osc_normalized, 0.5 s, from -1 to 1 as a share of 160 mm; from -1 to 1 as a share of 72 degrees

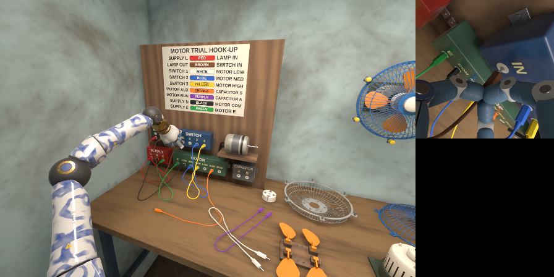R 693 148 209, 70 -5 -71, 31 -88 37, 1, tips 0 -9 133, 5 3 130, -9 6 133. Base. Camera -66 -306 547, 88 35 -33, 37 -93 2

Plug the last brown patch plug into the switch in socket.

[0.022, 0.001, 0.000, 0.000, 0.000, 0.000, 1.00, 0.000, 0.011, -0.011, -0.014, -0.007, -0.017, 0.019, -0.009, -0.014, 0.000, 0.000, 0.000]
